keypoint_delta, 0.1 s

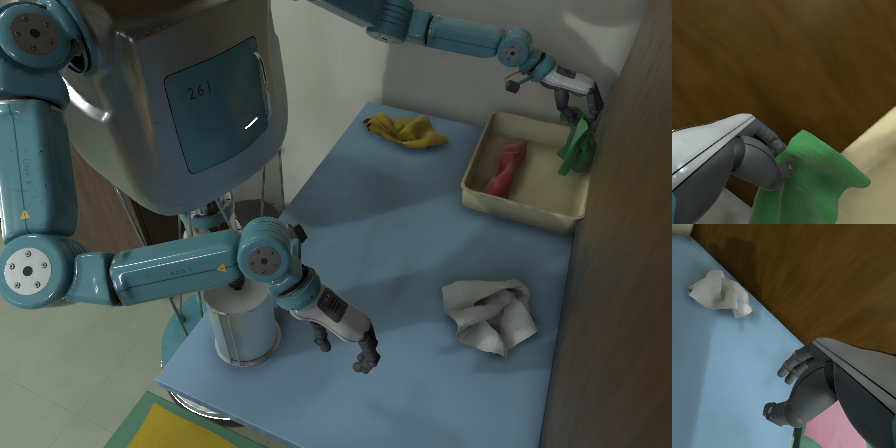R 10 680 424, 0 100 0, 91 0 -42, 41, tips 15 19 124, 21 75 125, 4 75 125. L 538 635 974, 38 91 -17, -82 42 38, 0, tips 16 -44 121, 19 -58 124, 4 -57 124. Base. Camera 1582, 0 70 72, 100 0 0

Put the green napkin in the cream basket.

R500500500504500498496500502t500501500i500499500m500499500 L502508499t502482492i501515493m500507497 B500500500
